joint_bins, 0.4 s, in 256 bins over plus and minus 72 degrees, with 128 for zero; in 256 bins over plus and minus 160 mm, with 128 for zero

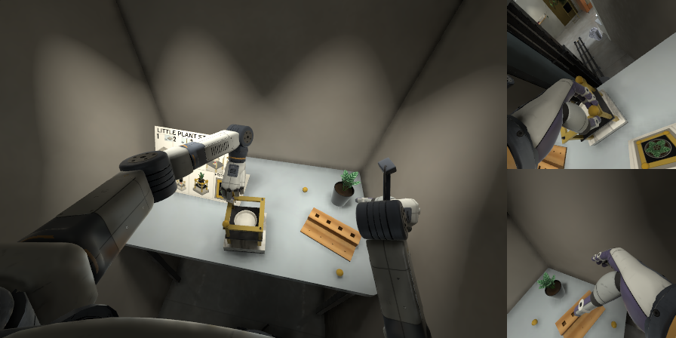R joints 6 13 -17 130 -32 -102 103, 498 -270 1161, 64 6 -76, 9 -100 0, 96, tips 15 -12 123, 21 106 124, 4 106 125, -13 107 122, -28 104 102. L joints 64 15 -77 43 85 -108 -152, 545 180 1009, 0 0 -100, 100 -1 0, 20, tips 14 -28 124, 24 -62 126, 7 -63 125, -9 -40 59, -21 -37 58. Torso joints 938. Base. Camera 127 14 1648, 65 13 -75, 19 -98 0

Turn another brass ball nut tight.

128 128 128 128 128 128 128 255 128 128 128 128 128 128 128 128 128 128 128 128 128 128 128 117 146 147 146 144 152 191 83 128 130 128 128 123 128 128 124 128 128 128 130 128 128 128 129 128 128 128
